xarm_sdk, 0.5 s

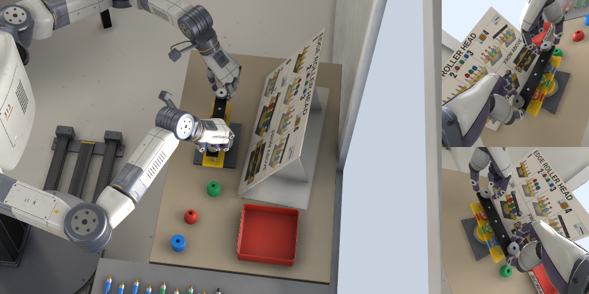R 625 31 131, 0 0 -100, 82 57 0, 34, tips 15 21 124, 24 70 126, 6 71 125, -10 40 66, -21 39 60. L 626 208 132, 0 0 -100, -83 56 0, 22, tips 15 -21 125, 15 -73 125, 6 -44 74, -10 -40 66, -22 -39 60. Base. Camera 798 -1005 1768, -8 53 -84, 99 13 -1
right.set_servo_cartesian([624.6, 30.7, 131.4, -179.8, 0.0, 124.5])
right.set_gripper_position(305)
right.move_thumb(15.2, 21.2, 124.2)
right.move_index(23.5, 70.3, 125.8)
right.move_middle(6.0, 71.1, 125.4)
right.move_ring(-9.7, 39.8, 66.1)
right.move_little(-21.5, 39.0, 59.6)
left.set_servo_cartesian([626.3, 207.9, 132.1, 180.0, -0.1, -124.2])
left.set_gripper_position(195)
left.move_thumb(15.5, -21.3, 124.6)
left.move_index(15.4, -73.0, 125.2)
left.move_middle(6.0, -43.8, 74.5)
left.move_ring(-10.0, -40.2, 66.1)
left.move_little(-21.5, -39.3, 59.7)
base.move(0.0, 0.0, 0.0)

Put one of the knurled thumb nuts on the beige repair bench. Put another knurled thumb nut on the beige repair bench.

right.set_servo_cartesian([624.4, 30.7, 131.5, -179.8, 0.0, 124.5])
right.set_gripper_position(191)
right.move_thumb(15.2, 27.3, 124.3)
right.move_index(23.7, 64.4, 125.0)
right.move_middle(6.0, 65.8, 125.6)
right.move_ring(-9.7, 39.9, 66.7)
right.move_little(-20.5, 39.1, 59.7)
left.set_servo_cartesian([626.2, 207.9, 132.2, 180.0, -0.1, -124.2])
left.set_gripper_position(93)
left.move_thumb(14.6, -29.8, 124.6)
left.move_index(14.5, -65.5, 125.2)
left.move_middle(6.0, -43.8, 74.6)
left.move_ring(-10.3, -40.2, 66.6)
left.move_little(-21.0, -39.5, 59.1)
